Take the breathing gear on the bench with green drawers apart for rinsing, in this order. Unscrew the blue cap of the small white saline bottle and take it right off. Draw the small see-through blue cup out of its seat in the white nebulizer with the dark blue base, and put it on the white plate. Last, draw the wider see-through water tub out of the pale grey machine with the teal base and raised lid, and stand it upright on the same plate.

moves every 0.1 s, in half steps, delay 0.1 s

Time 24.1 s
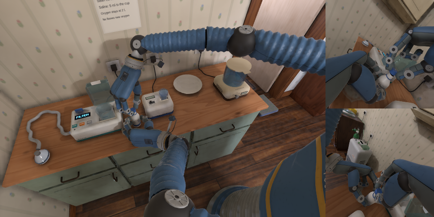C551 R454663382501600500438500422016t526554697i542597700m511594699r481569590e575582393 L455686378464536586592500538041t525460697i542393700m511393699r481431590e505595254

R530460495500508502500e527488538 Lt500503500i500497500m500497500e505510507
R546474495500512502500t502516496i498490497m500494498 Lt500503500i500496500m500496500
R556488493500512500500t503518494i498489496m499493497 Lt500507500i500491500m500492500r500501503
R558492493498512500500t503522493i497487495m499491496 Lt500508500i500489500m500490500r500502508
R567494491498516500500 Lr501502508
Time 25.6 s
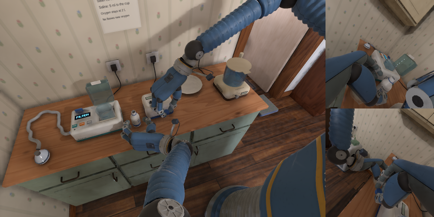C551 R501664377497600501411498454015t526555697i541597699m510594699r481569590e623552430 L458680369465537586593501538066t526471698i542379700m511379699r482436606e501588247

R531598493499518494500e464520490 L442378479465522494500
R515598493499514496500e456542491 L421382499460526492500
R507588495502510498500e463550496 L397398515460526492500
R505574495502508500500 L381416526464526492500
R503558495 L370436533468524493500
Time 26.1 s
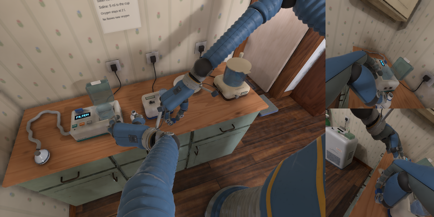C551 R508682376499600500406499467015t526555697i541597699m510594699r481569590e620555429 L448661364479557579597504523066t526471698i542379700m511379699r482436606e498558235

R502544498 L372450535473520494500e535462565
R501528496 L392460532479514497500
R503518495 L417468526484508501500
R503512495t503517495i498488496m500494498 L436474519488506502500
R503510495t503514496i498490497m500495498 L446480515488504502500
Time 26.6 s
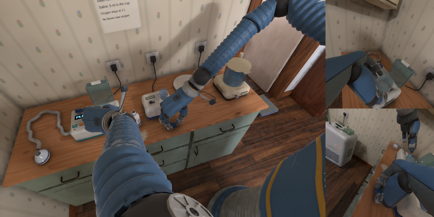C551 R508692376500600500405500469015t526555697i541597699m510594699r481569590e618562430 L425654371496572570600499507066t526471698i542379700m511379699r482435606e504547243

R503508495 L457488509490502500500e551508599
Rt503515496i498489497 L469488507492502501500e550512595
Rt503518495i498488496m500493498 L474482512495500505500e531524566
Rt503520494i498486496m500492497 L476480514495500507500e507538533
Rt503522493i498486495 L478484512497500505500e487548506
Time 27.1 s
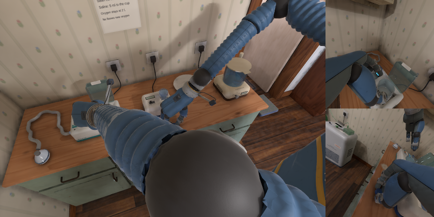C551 R508693376500600500405500469016t526554697i541597699m511594699r481569590e618563430 L416652373501576565600497502066t526471698i542379700m511379699r482435606e513545258

Le479546495
hold
R504506497 L501498496500500502500
hold
hold
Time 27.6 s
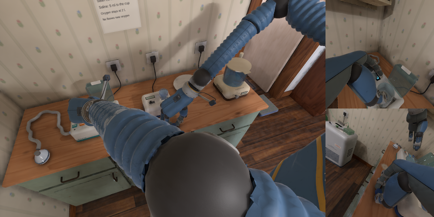C551 R508693376500600501405500468015t526554697i542596699m511594699r481569590e618563430 L412650375500577564600499502066t526471698i542379700m511379699r482435606e512548259

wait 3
L507498495
L507498493
hold
hold
Rt504521493
L507496495
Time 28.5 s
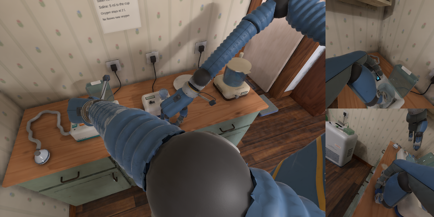C551 R508693376500600501405500469015t526554697i542596699m511594699r481569590e618563430 L412650375499577564600499502066t526471698i542379700m511379699r482435606e512548259

hold
Rt504520494 Lt500501500i500499500m500499500
R504504497t502510497i499494498m500496498 L507498495t500510500i500491500m500491500
Rt500499500i500501500m500501500 Lt500518500i500483500m500482500
Rt500498500i500502500m500502500 Lt500519500i500482500m500482500
Rt500497500i500503500m500503500 Lm500488500
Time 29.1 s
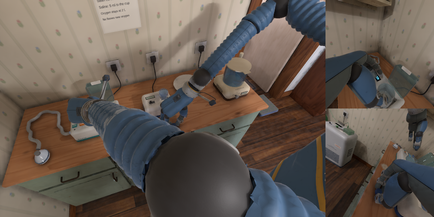C551 R508693376500600500405500468017t526553697i542598699m511595699r481569590e618563430 L412650375499577564600499502090t526483698i542367700m511367699r482435606e512548258

Rt500496500i500503500m500503500
R506502497500502500500t500490501i500509500m500511500r500498505
Rt500478501i500514500m500514499r501496510
Rt500467501i500526500m500525500r501497512
R503504495500500500500t501468500i499519501m500518501r501498510
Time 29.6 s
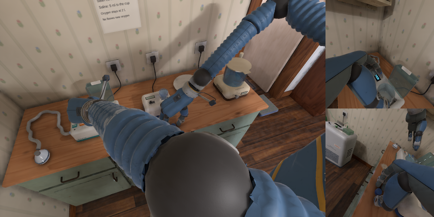C551 R508693376499600500405500469042t526541697i542610699m511608699r481566597e618563430 L412650375499577564600499502106t526491698i542359700m511359699r482435606e512548258

Rt501475499i500509500r500499507
hold
R504502497t500504500r500500502
Rt499512501r500500501
Rt499514501m501501500
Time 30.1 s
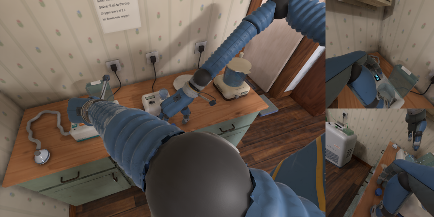C551 R508693376499600500405499469083t527515697i542623699m511622699r482564606e619564430 L412650375499577564600499502106t526491698i542359700m511359699r482435606e512548259

Rt500510500i499495500m500496499r500500499
Rt501517499i499491499m500491498r500500495
R503490495t501520498i499489499m499490498
R504468497t501515499i500494500m500495499r500500495
R504436497t499494501i501508501m500508502r500500505
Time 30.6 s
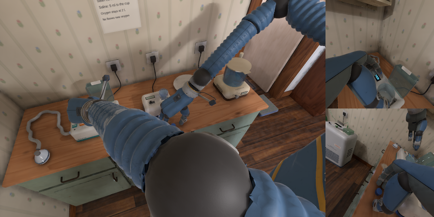C551 R508693376500600500405500469051t527537696i541614698m511614698r482564601e618563430 L412650375499577564600499502106t526491698i542359700m511359699r482435606e512548258

R504404497
R502390502500508500500
R502386510498518502500i500502500
R503400520496530503500
R503422530494538503500
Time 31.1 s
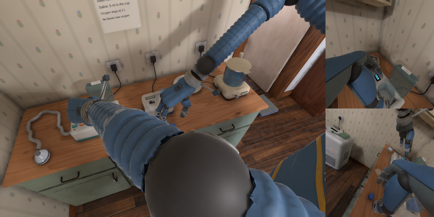C551 R508674378497600500403497474070t526527698i542623700m511623700r482564607e623552430 L412650375499577564600499502106t526491698i542359700m511359699r482435606e512548258

R502442534495544505500
R502454536495548505500
R500458536495548507500
R500458536495548507500
R500458538495548507500
